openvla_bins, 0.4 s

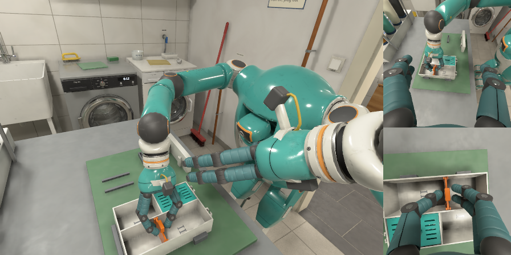R -74 233 498, 5 99 12, -87 10 -47, 16, tips 0 -17 145, 12 16 147, -12 16 147. L 64 49 347, -50 15 85, 83 -19 52, 126, tips 0 75 145, 12 -74 147, -12 -74 147. Base. Camera 537, 7 -86 -50

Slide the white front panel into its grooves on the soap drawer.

132 87 149 131 127 130 91 128 124 128 128 133 128 128 133 128 128 128 128 128 128 128 255 128 128 128 128 128 128 128 128 128 128 128 128
